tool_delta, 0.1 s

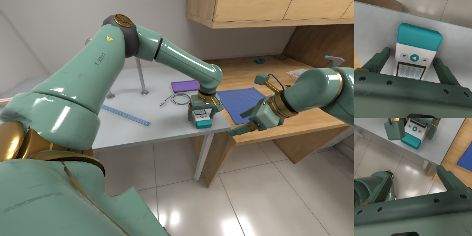R 214 309 291, -40 85 33, 64 0 77, 100. L 113 403 421, -2 100 7, -99 -1 -16, 98. Camera 421, 0 70 72, 100 0 0

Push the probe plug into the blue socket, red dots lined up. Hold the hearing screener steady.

R502501501499500501500 L495504481500500501500
